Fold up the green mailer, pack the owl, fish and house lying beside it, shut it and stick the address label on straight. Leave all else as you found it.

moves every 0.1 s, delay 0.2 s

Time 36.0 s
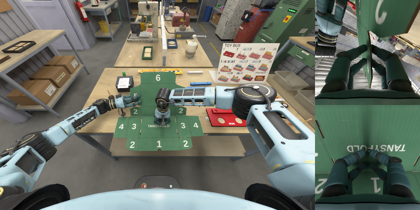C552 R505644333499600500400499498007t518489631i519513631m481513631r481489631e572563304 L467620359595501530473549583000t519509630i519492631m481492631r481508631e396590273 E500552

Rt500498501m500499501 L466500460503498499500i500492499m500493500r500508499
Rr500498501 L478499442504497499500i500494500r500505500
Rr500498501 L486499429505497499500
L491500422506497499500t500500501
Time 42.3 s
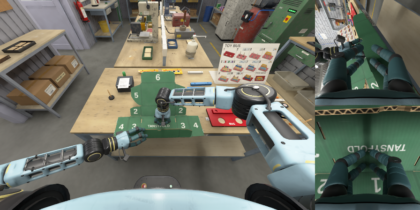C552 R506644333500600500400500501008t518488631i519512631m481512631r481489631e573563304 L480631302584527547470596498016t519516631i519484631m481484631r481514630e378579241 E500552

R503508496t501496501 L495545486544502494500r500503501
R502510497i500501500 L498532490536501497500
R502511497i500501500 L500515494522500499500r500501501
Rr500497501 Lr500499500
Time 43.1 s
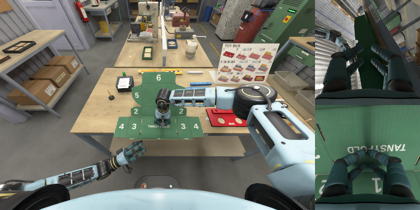C552 R506645332500600500400500504008t518487631i519512631m481512631r481488631e573563304 L478646295586483548481576562016t519516631i519484631m481484631r481516631e389598241 E500552

L492497495494502507500
Rm500501501 L483494491488503513500i500505500
Rt501497502 L474490489481505520500t500494498i500508497m500509497r500491497
L468487489476506525500t500499500i500502500m500501500r500499500
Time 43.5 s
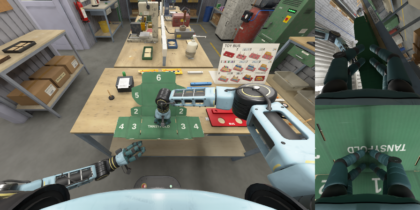C552 R506645332500600500400500504008t518487631i519512631m481512631r481488631e572563304 L476645294588492547476578557008t519511631i519487631m481488631r481512631e385592240 E500552

L467486494474507527500t500501500
Rt501498502 L468487500475507526500i500498501
Rm500502501r500497501 L472490509480505521500
L476492518485503516500
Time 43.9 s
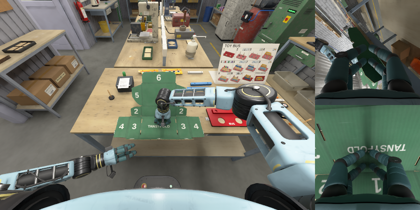C552 R507645332500600500400500504008t518487631i519512631m481512631r481488631e573563304 L465642291588532536455582536005t519511631i519490631m481490631r481510631e374568242 E500552

Rt501498501 L484495525490501509500
Ri500501501 L492497530491501504500
L500497533489500501500
L506496534484500500500
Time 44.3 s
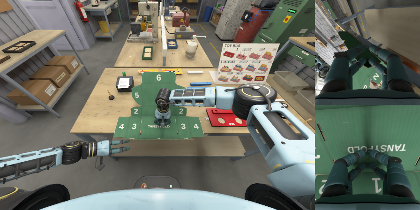C552 R507645332500600500400500504008t518487631i519512631m481512631r481488631e572563304 L458640297583548528445579526006t519511631i519489631m481489631r481511631e373561242 E500552

Ri500502501 L512495532480500500500
L518494530478500501500
Rt501499501r500497502 L524493526480499501500
Rm500503501 L527493523484499501500
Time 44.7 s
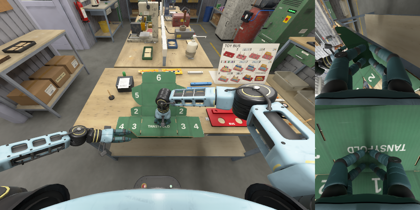C552 R507645332500600500400500504008t518487631i519512631m481512631r481488631e573563304 L460639308583553518445583511006t519511631i519489631m481489631r481511631e374566248 E500552

L529496520489499501500m500499500
L530499518
L531503514
L532506509i500497501
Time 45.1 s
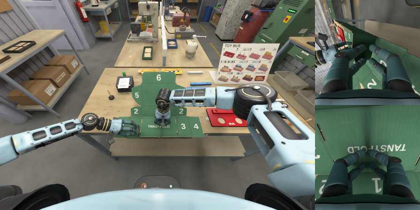C552 R507645332500600500400500504008t519487631i519512631m481512631r481488631e573563304 L470637317582556508444583495004t519511631i519491630m481489631r481511631e379573260 E500552

L531508500
Rt501499501 L527509493i500497501
L521507489i500497501
L514505490i500499501
